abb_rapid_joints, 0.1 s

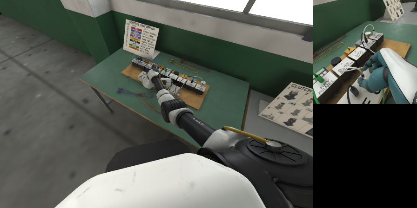R joints 45 -8 41 115 77 -36, 651 -239 107, 65 -33 -69, -41 -91 6, 10, tips 15 29 124, 15 65 125, 6 43 75, -10 40 66, -22 39 60. Torso joints 408. Base. Head -12 57. Camera 65 -17 736, 52 -11 -85, -21 -98 0
MoveAbsJ [45.1,-7.6,41.5,115.3,77.3,-35.7], vmax, fine, tool0;
g_MoveTo 10.2;
Set_thumb [15.0,29.2,124.0];
Set_index [15.0,65.3,125.2];
Set_middle [6.2,43.4,74.6];
Set_ring [-9.9,40.1,65.8];
Set_little [-21.8,38.9,59.7];
Set_torso [407.5];
Set_base [0.0,0.0,0.0];
Set_head [-12.3,57.4];

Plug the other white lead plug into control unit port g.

MoveAbsJ [45.2,-7.8,41.1,115.1,77.3,-35.4], vmax, fine, tool0;
g_MoveTo 5.4;
Set_thumb [14.9,32.4,124.0];
Set_index [15.0,62.0,125.2];
Set_middle [6.1,43.5,74.6];
Set_ring [-10.0,40.2,65.0];
Set_little [-21.6,38.8,59.7];
Set_base [-0.1,-0.1,0.0];
